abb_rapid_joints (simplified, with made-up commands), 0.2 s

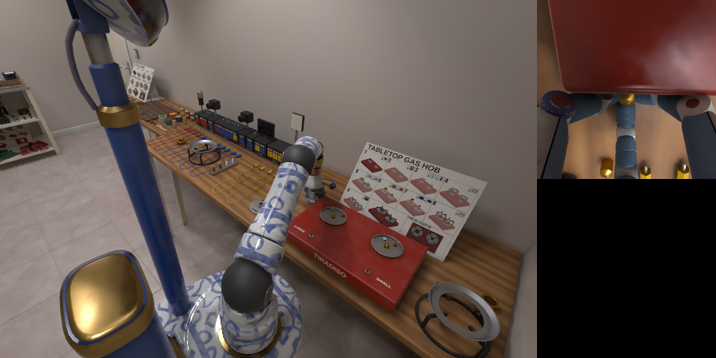R joints -27 58 8 59 -15 68 -123, 585 280 18, 1 -13 -99, -94 34 -5, 9, tips 0 -12 147, 10 9 146, -10 5 146. Torso joints 528. Base. Camera -114 -292 731, 51 65 -56, 79 -61 1
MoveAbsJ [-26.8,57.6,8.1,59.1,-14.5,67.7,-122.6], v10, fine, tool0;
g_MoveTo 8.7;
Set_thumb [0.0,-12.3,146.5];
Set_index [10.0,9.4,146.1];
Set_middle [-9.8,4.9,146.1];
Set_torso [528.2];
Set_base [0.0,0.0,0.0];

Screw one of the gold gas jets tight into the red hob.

MoveAbsJ [-26.4,55.3,8.8,58.6,-14.2,70.2,-123.6], v150, fine, tool0;
g_MoveTo 0.0;
Set_thumb [0.0,3.1,138.4];
Set_index [-5.9,-4.7,134.6];
Set_middle [7.6,-3.4,134.7];
